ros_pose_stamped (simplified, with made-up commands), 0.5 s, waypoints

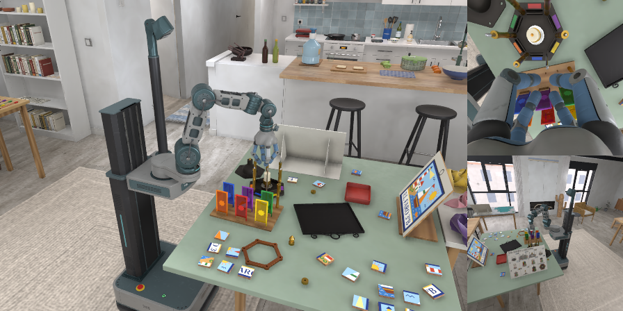R 519 144 1020, 0 0 -100, 52 -85 0, 29, tips 0 -24 157, 24 0 158, 0 24 157, -23 0 158. Base. Camera 950 -1283 1801, -34 82 -45, 92 38 0
pose: {position: {x: 0.5192, y: 0.1445, z: 1.0197}, orientation: {x: -0.962, y: -0.272, z: 0.002, w: 0.001}}
gripper: {position: 0.0286}
thumb: {thumb_x: 0.0000, thumb_y: -0.0238, thumb_z: 0.1572}
index: {index_x: 0.0236, index_y: 0.0000, index_z: 0.1576}
middle: {middle_x: 0.0000, middle_y: 0.0238, middle_z: 0.1573}
ring: {ring_x: -0.0234, ring_y: 0.0000, ring_z: 0.1576}
base: {forward: 0.0000, left: 0.0000, turn_left: 0.000}

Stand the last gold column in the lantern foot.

pose: {position: {x: 0.6057, y: 0.0914, z: 0.9766}, orientation: {x: -0.962, y: -0.272, z: -0.001, w: 0.000}}
gripper: {position: 0.0287}
thumb: {thumb_x: 0.0000, thumb_y: -0.0239, thumb_z: 0.1572}
index: {index_x: 0.0237, index_y: 0.0000, index_z: 0.1575}
middle: {middle_x: 0.0000, middle_y: 0.0241, middle_z: 0.1572}
ring: {ring_x: -0.0235, ring_y: 0.0000, ring_z: 0.1576}
base: {forward: 0.0001, left: 0.0000, turn_left: 0.000}
